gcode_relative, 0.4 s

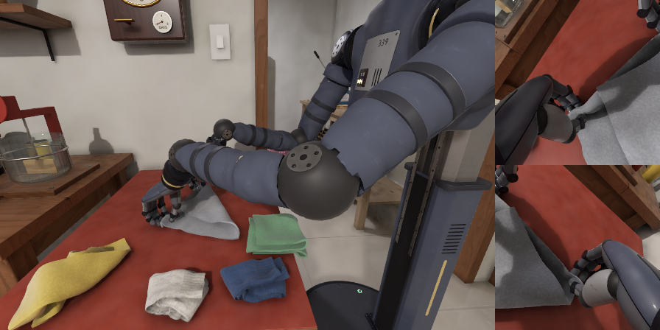R 580 -176 814, -3 0 -100, 100 -1 -3, 2, tips 17 44 120, 21 60 124, 4 61 124, -13 59 122, -28 61 109. L 626 16 814, -2 1 -100, -89 45 3, 3, tips 17 -43 120, 21 -61 124, 4 -61 124, -13 -59 122, -28 -61 110. Base. Camera 417 548 1161, -1 -94 -35, -100 2 -3

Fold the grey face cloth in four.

T1 G91 G1 X-3.1 Y0.5 Z-0.2 A0.0 B0.0 C0.0 S0.0
T1 M100 (thumb) 0.3 2.3 -0.4
T1 M100 (index) -0.6 -1.3 0.2
T1 M100 (middle) 0.8 -1.5 0.0
T1 M100 (ring) 0.0 -1.1 0.0
T1 M100 (little) 0.3 -2.0 0.0
T2 G91 G1 X-2.4 Y1.3 Z-0.7 A0.0 B0.0 C0.0 S0.0
T2 M100 (thumb) 0.1 -1.0 0.0
T2 M100 (index) -0.4 1.9 0.3
T2 M100 (middle) -0.1 1.3 -0.2
T2 M100 (ring) 0.0 1.0 0.0
T2 M100 (little) -0.1 1.3 0.0
